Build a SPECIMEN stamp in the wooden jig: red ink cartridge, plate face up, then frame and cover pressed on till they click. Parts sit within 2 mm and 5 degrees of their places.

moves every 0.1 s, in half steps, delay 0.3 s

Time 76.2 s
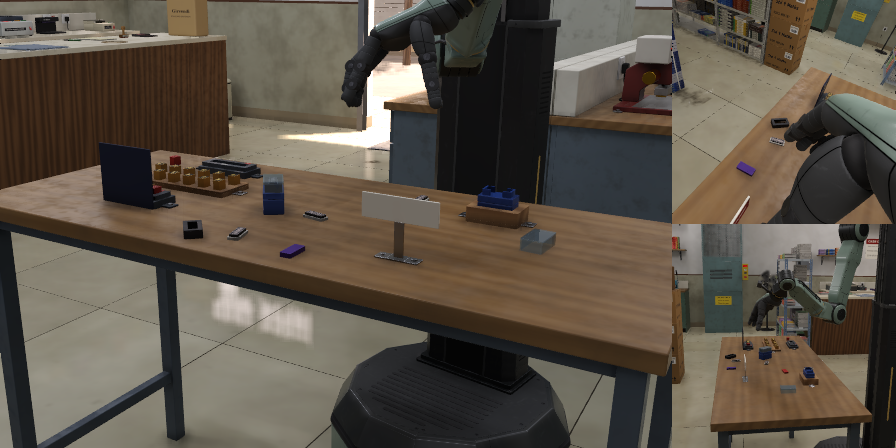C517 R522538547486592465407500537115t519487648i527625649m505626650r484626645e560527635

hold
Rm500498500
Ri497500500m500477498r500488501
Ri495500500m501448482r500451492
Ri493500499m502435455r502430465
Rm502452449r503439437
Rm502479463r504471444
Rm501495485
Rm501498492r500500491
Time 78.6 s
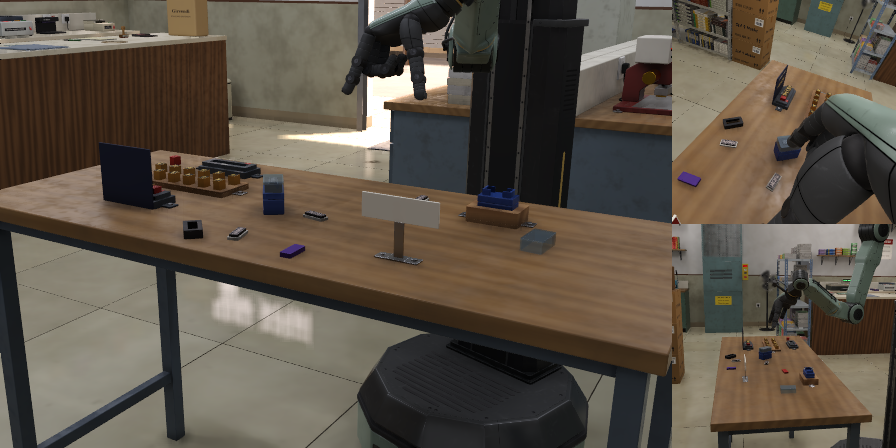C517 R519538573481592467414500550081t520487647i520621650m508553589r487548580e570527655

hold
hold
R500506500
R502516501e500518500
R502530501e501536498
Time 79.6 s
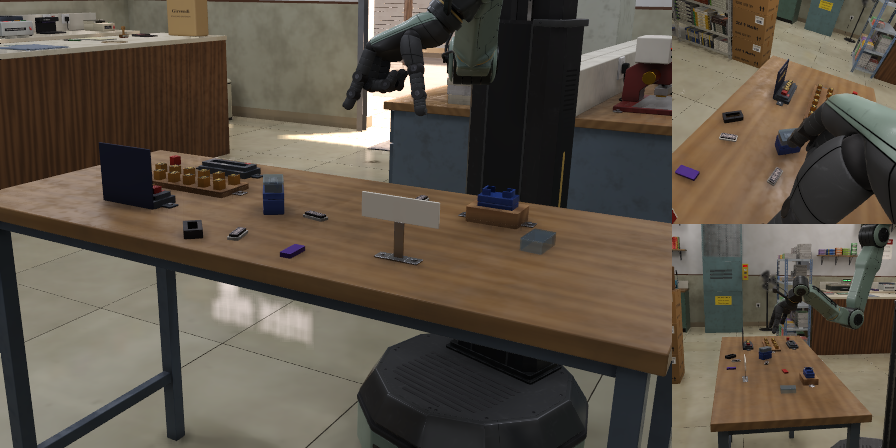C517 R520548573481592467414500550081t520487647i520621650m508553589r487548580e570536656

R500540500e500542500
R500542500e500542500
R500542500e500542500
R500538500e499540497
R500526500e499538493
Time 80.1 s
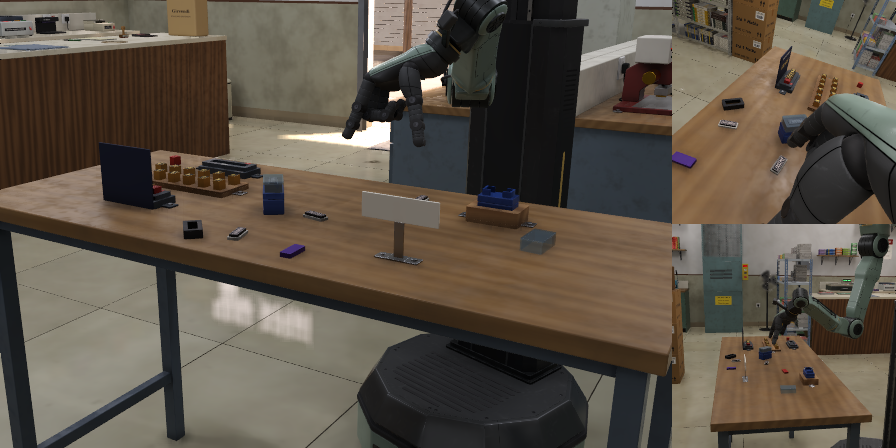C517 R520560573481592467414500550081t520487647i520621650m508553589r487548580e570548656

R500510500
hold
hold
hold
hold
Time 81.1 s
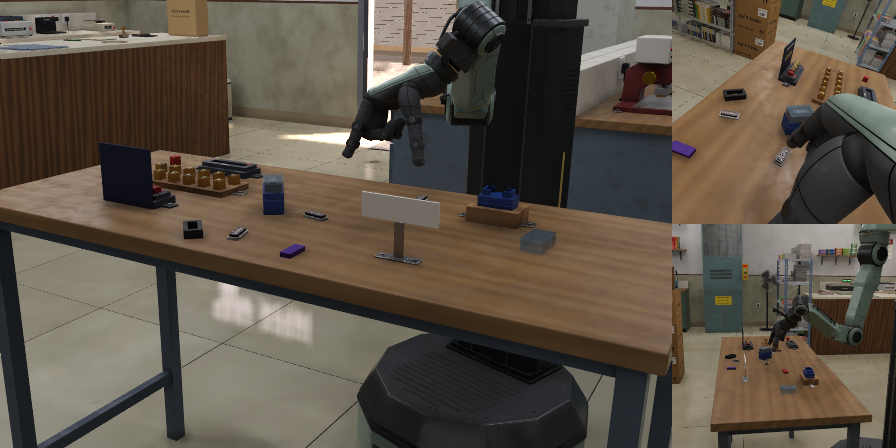C517 R520566573482593467412500548077t520488648i520616651m508553589r487548580e570555656

R502500510508466497500t500511500i500495499
R502496510509464499500t500511500i500493500
R502494510509464499500t500510499i499490496
R502494510509464499500t500510493i500489490
R503494508506464500500t501511486i501490485
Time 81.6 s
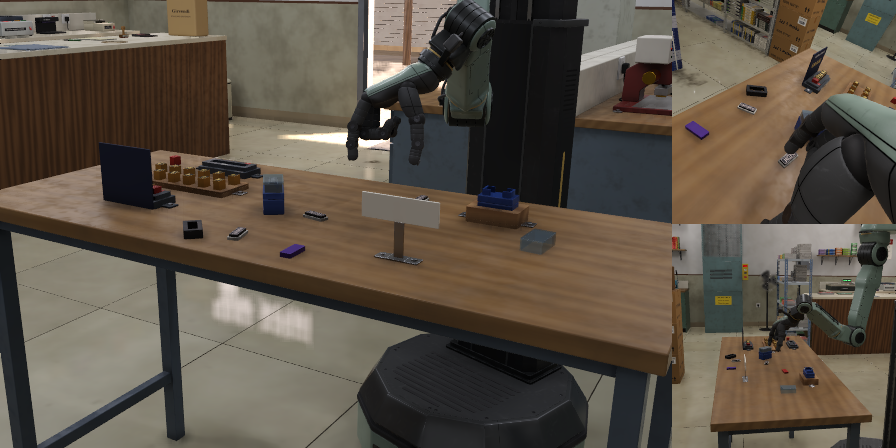C517 R521566576492595470402499521056t520505649i520607650m508553589r487548580e570557663

R502496510508464501500t501510483i502491484
R502496510508464501500t501506487i502491490
R505496509507464503500t501506492i501491495
R505498509507464503500t501508497i501492499
R503500508507466503500t501510499
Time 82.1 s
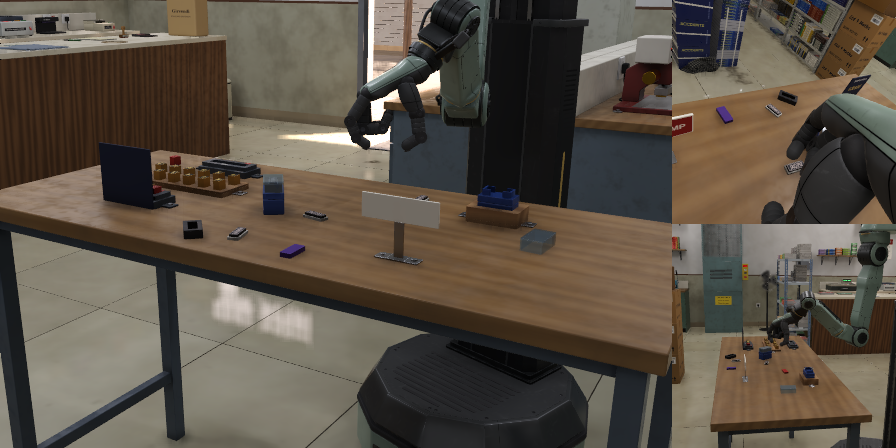C517 R522564579501597477401498486030t521521632i522589631m508553589r487548580e570558669

R503502508507466503500t500503499i501495498m500500499r500500498
R505506509507464505500t500495500i500499500m500499500r500500499
R505510509507464505500t500496500
R505516509507464505500t501501500m500500501r500500501
R504522510507464505500t500504500
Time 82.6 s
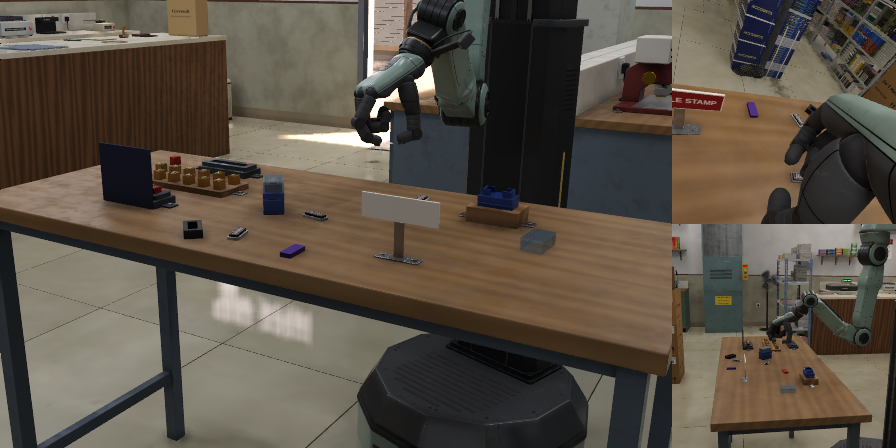C517 R523565581504599486412497453019t522528628i523580629m508553589r487548579e571559674

R504530510504464506500t500505500
R505538509504464506500t500506499i501494498m500500499r500500499
R505548509504466506500t501513495i502486494m500500496r500500496
R505552509503466508500t500501500i500501500m500500501r499500500
R505552509503470508500m500500501r500500501
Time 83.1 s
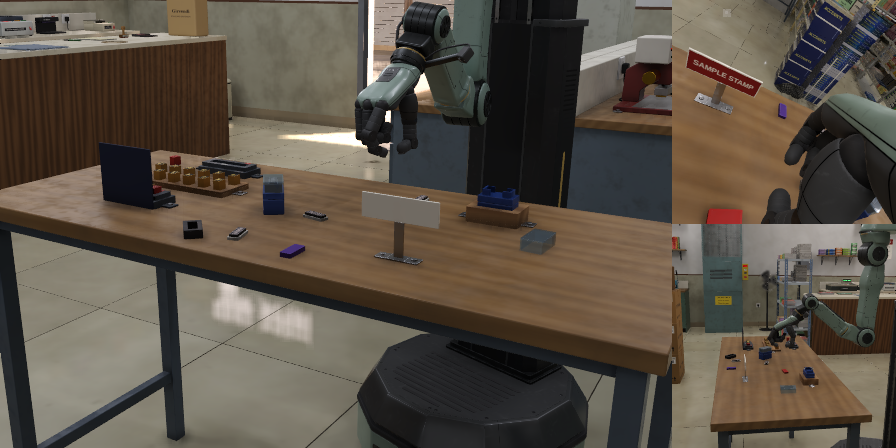C517 R525572584503600493433496425016t522531629i523580630m508552590r487548580e573559681

R503544508502476505500
R502532505501484503500
R503520503501490503500
R501510503
hold
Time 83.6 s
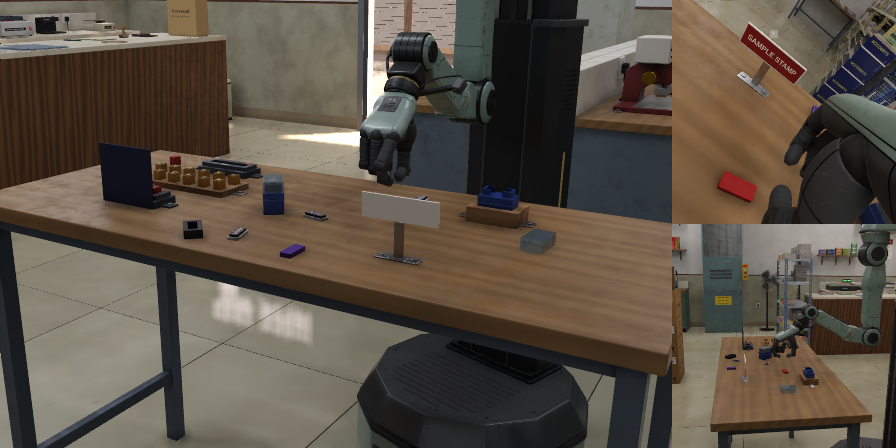C517 R526584586498600496455496411015t522533628i523580630m508552589r487548579e576559687

hold
hold
R503506497500498500500
R509516493
R516528492498496499500
R522536489498494499500
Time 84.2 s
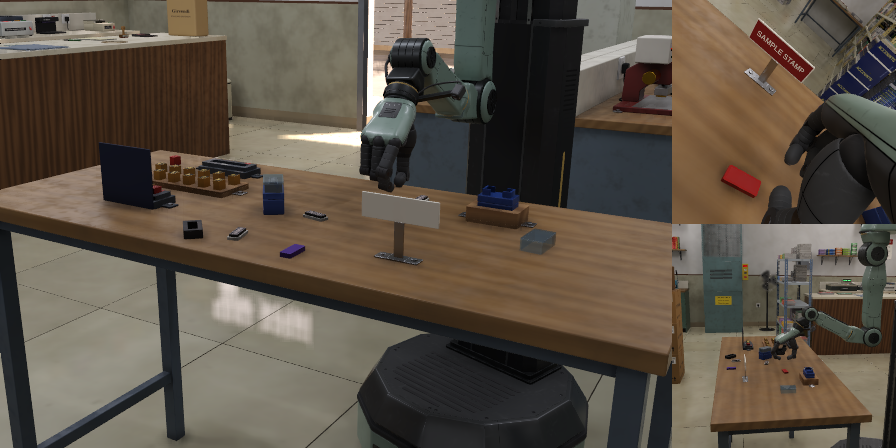C517 R526586586498600496457496410015t522532628i523581630m508552589r487549579e577559688

R520542489500494500500
R516544492500496500500
R509536495
R503526497
R501518498
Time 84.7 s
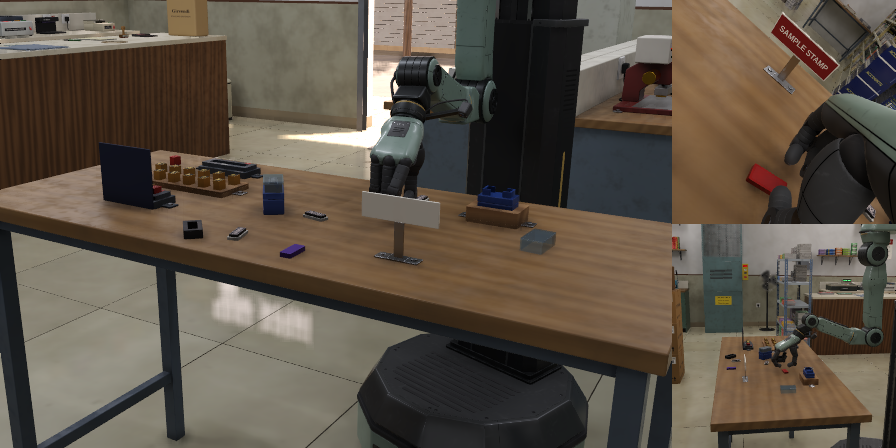C517 R531596583498600496461496408015t522532628i523581630m508552589r487549579e577559690

R500512500
hold
hold
R500504500i500500501
R500500500t500500502i500499501
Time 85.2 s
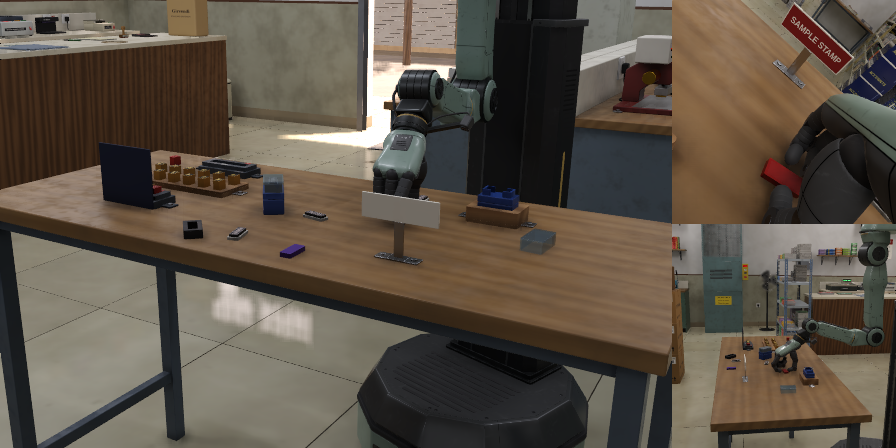C517 R531600583498600496461495408014t522533627i523581630m508552589r487549579e578559691

Rt500504501i500496500
Ri500495500
Ri500495500
Rt500502500i500495500
Rt500502500i500495500
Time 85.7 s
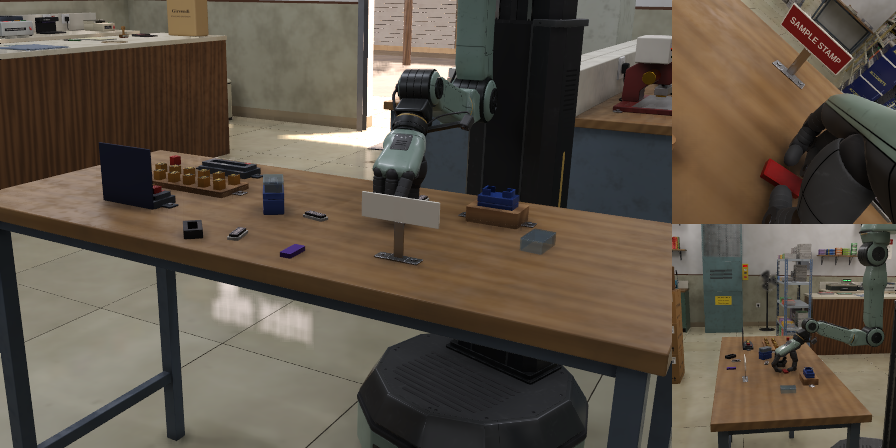C517 R532599583498600496461495408011t522535628i523578630m508552589r487549579e578559691

Ri500495500
Rt500498500i500499500
Rt500500499i500498498m500500499r500500499
Rt501503499i501497498m500500496r500500496
R500500500
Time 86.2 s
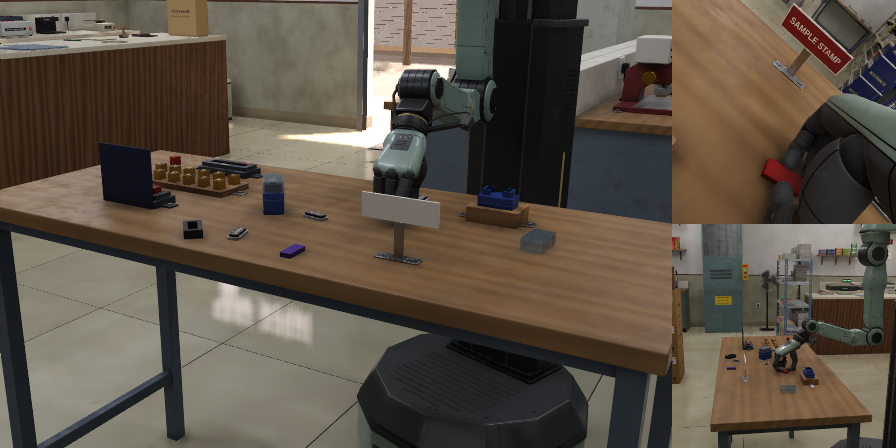C517 R531599583498600496461495408006t522537628i524572631m508552589r487549579e578559691

R500496500t501504499m500500496r500500496
R498494499i500496499m500500496r500500497
R500488500t500504499m500500496r500500497
R500482500m500500496r500500497
R500478500t500504499m500500496r500501497
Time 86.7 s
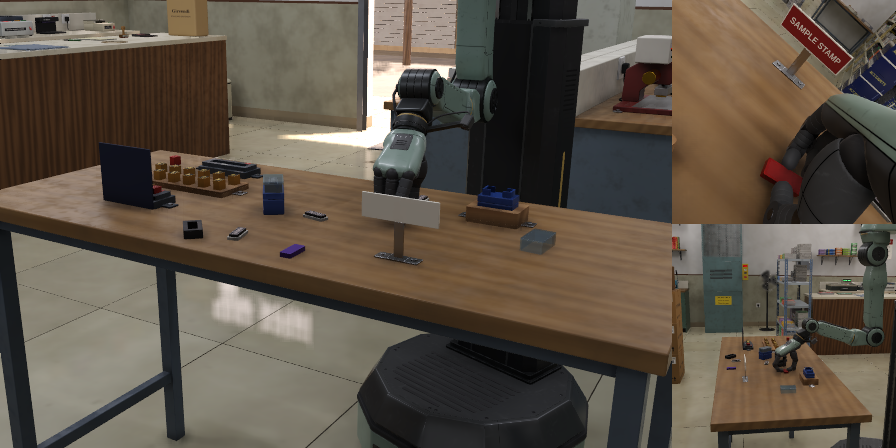C517 R531599583498600496461495408005t522538628i524572630m508552584r487549574e578559691

R499478502i501495498m500500496r500501497
R501478503
R500478500m500501497r500501497
R500482500
R500488500
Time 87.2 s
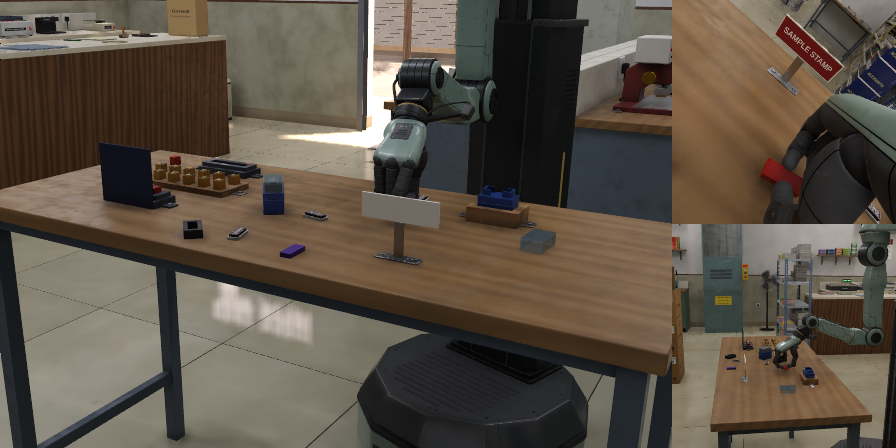C517 R531593583498600495461495408005t522538628i524572631m508553578r487550570e577559690

Rt501505498r499502499
hold
hold
R506492502
R514480504498500499500
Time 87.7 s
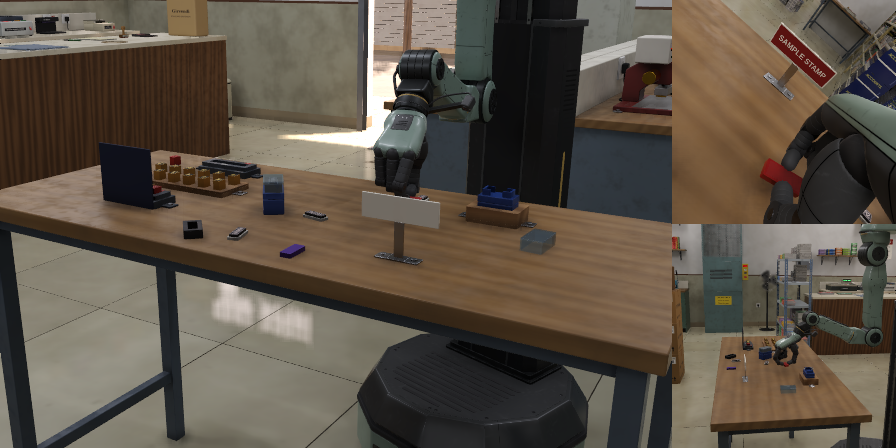C517 R531591583498600496461495408006t522538628i524572631m508554576r486552567e577559689

R527468503496502500500
R542458504493506501500
R562454508494508500500
R576460510494510500500
R583476508496510498500
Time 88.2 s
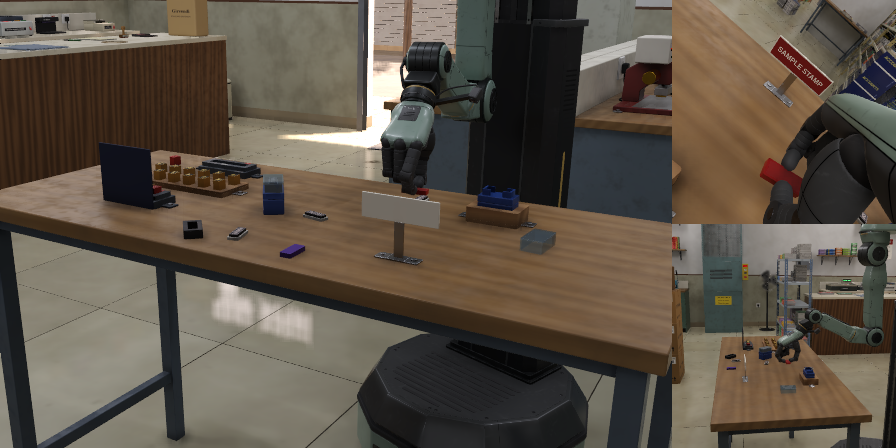C517 R537584584497600493459492409006t523538628i524572631m508554576r486552567e578559692

R586490507502510496500
R578504506506510496500
R568510504507508494500
R550510504506506496500
R532506502505504498500
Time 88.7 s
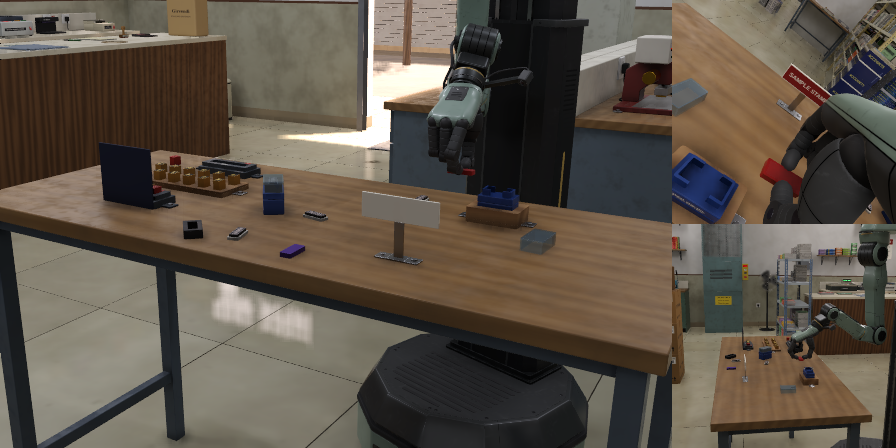C517 R559578586498600492450491414006t523538628i524572631m508554576r486552567e575558698

R516504502
hold
hold
hold
R503502497502500501500
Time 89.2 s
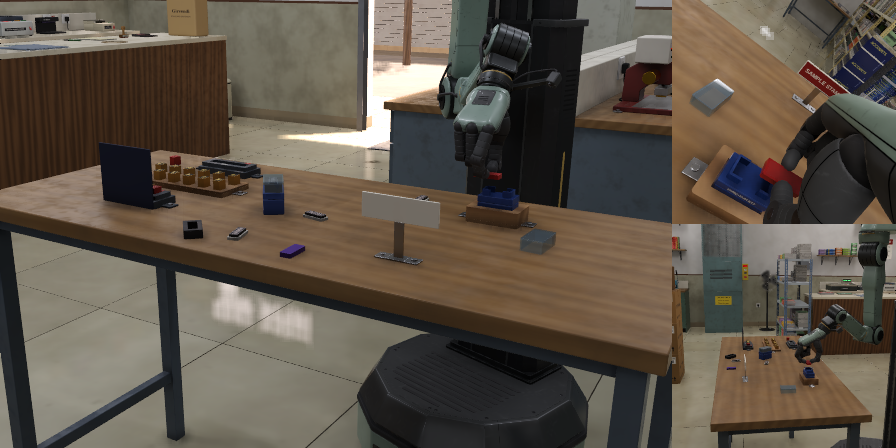C517 R567580587499600495447495415006t523538628i524572631m508554576r486552567e573559697

R509504493504500502500
R517508490505500504500
R520510489504500506500
R517512490502500505500
R511512494503500503500
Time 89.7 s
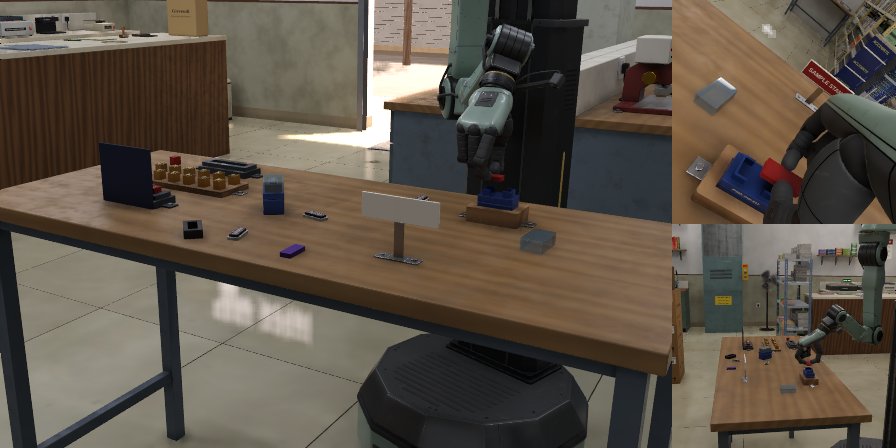C517 R569581586498600497447496415006t523538628i524572631m508554576r486552567e573559694

R506508496
R501506498
R500506500
hold
R500502500
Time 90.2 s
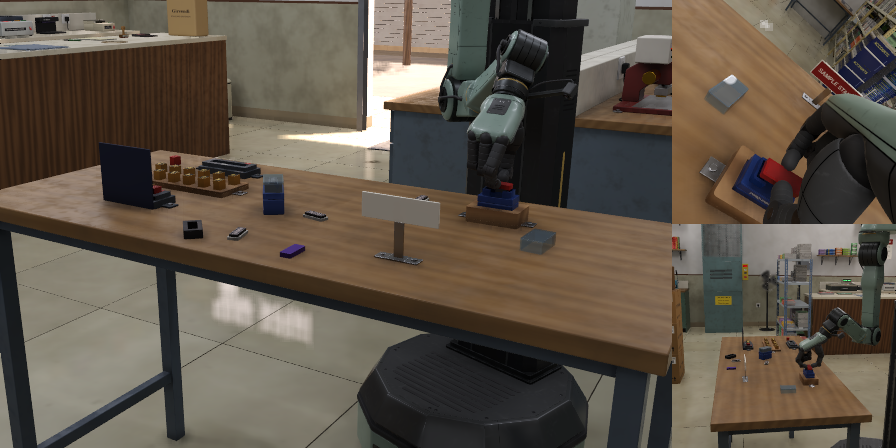C517 R572584584495600499447497415006t523538628i524572631m508554576r486552567e573559691

R501502498
R501502498
R503502499
R502502501498500499500
R502504501497500497500
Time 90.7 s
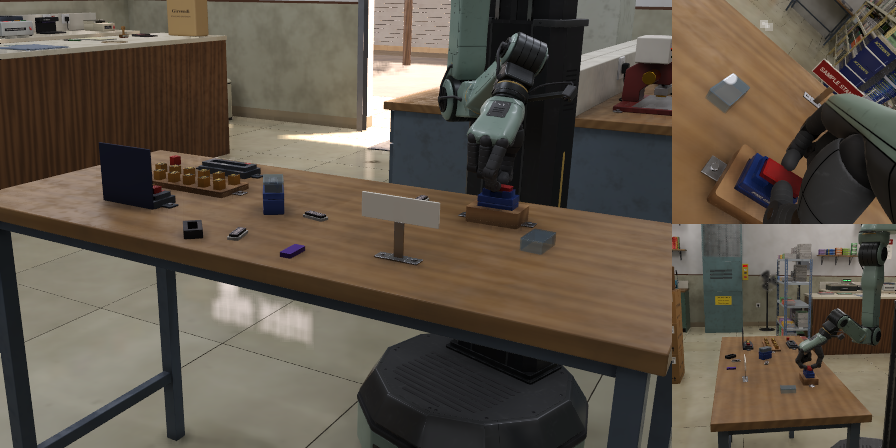C517 R572585584495600499447497415006t523538628i524572631m508554576r486552567e573559692

R499506502497500492500
R497508501496500490500
R497508501496500494500
R497508501
R498506499498500499500
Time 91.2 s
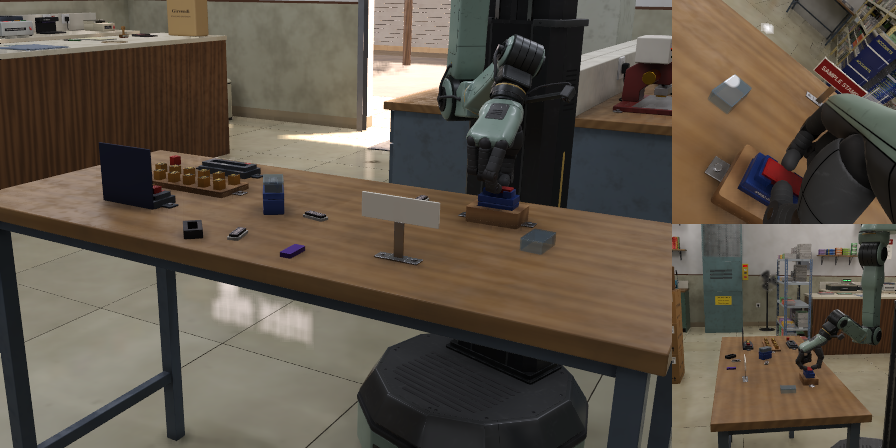C517 R572586584500600497447497415006t523538628i524572631m508554576r486552567e573559694

R500504500
hold
hold
hold
Rt500502499i500498499
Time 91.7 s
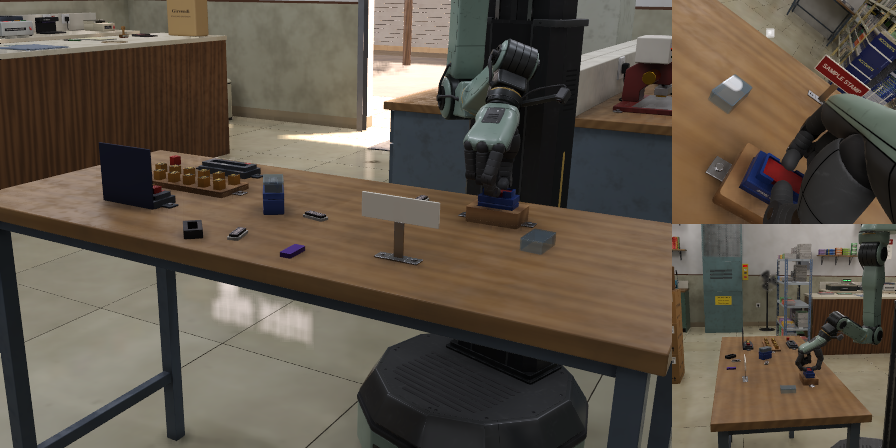C517 R572587584501600495447496415006t523538628i524572631m508554576r486552567e573559696

Rt500500501i500499500
Rt500499500i500501500
Rt500499500
Rt500499500i500502500
Rt500498500
Rt500494500i499506500m500500501r500500501
Rt500494500i499508500m500499506r500498505
Ri499508500m500500507r501497508
Rt500499501i499506500m500500507r501497508
R500498500i500501500m500500507r500499506
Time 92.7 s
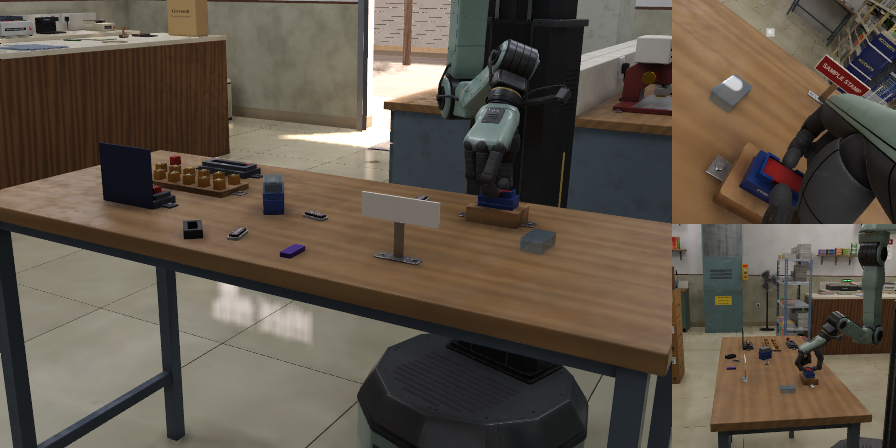C517 R572587584501600495447496415015t522532628i523578630m508553577r486552569e573559696

R500494500t500501501i500498500m500499506r500499505
R498486499m500500505
R496476500500502500500t500501500i500498500
R487468499497504501500i500499500
R477464499493508501500i500501500
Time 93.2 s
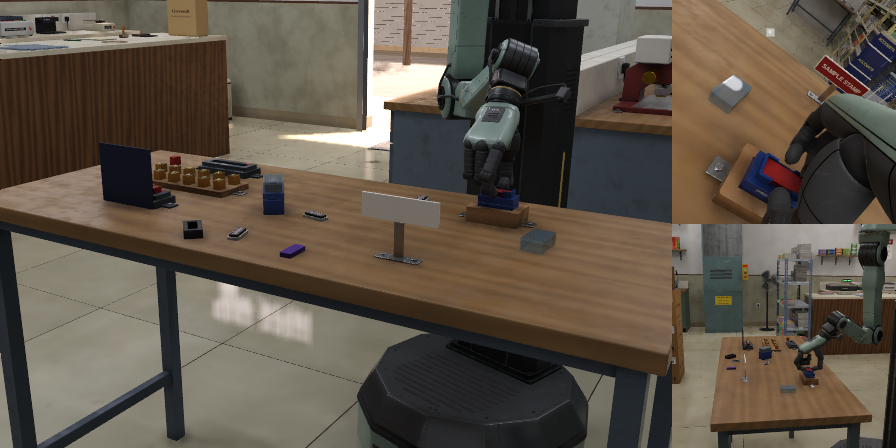C517 R572586584501600495447496415016t522531629i523581631m508552588r487548579e573559695

R462462497487514501500i500501500
R448464496482518501500
R436468493480522502500
R428476492479524504500
R426484491476526505500
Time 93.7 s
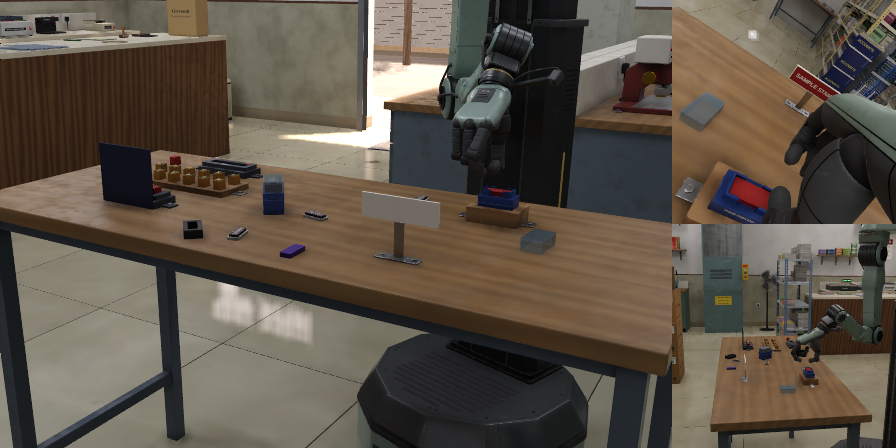C517 R563576583499599486439488422016t522532629i523581631m508553589r487548579e574559696

R426490491476526505500
R427494489476526505500
R423500488478528506500
R418502488481530505500
R413502486484530502500
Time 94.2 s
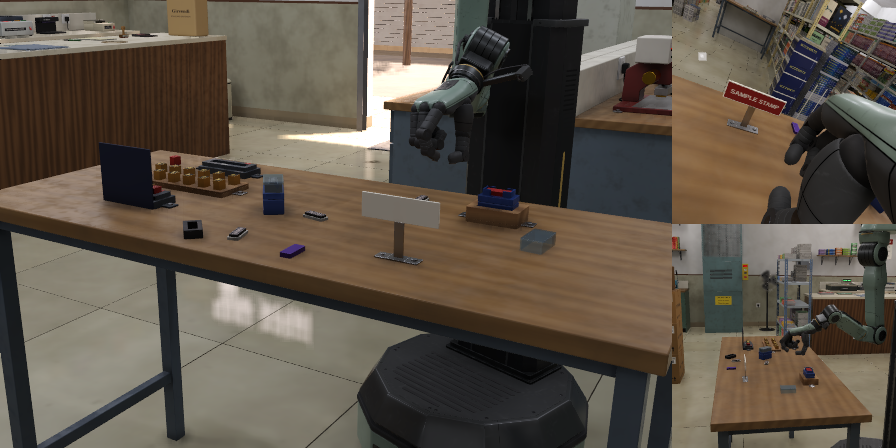C517 R543571580491594466423472443016t522532629i523581631m508553589r487548579e576558700

R407502483489532500500
R402502481494534500500
R400502480497534497500
R402500481500534494500
R406498481506532492500
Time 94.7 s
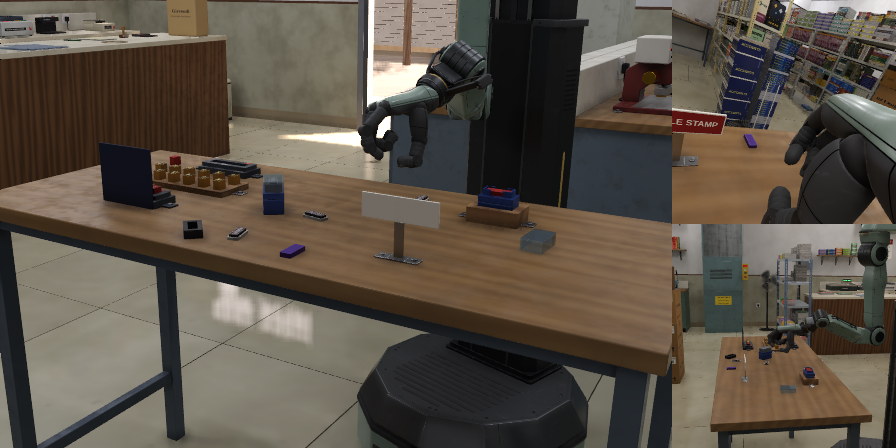C517 R518572576479589459411466471016t522532629i523581631m508553589r487548579e576559690

R409498480509530489500
R415502480514530486500
R420504480518528483500
R423508481518526482500
R423516481518524483500
